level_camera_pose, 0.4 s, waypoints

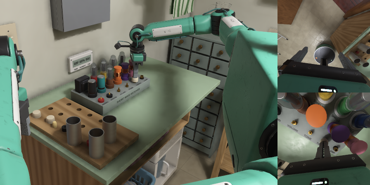R 20 580 1219, 0 100 0, -16 0 99, 3. L -250 407 461, 0 100 0, 14 0 99, 110. Base. Camera 1572, 3 49 87, 100 -6 0
R505645555500600500484500599003 L438602365500600500514500599110 B500500500

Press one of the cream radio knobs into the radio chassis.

R505649555500600500485500599007
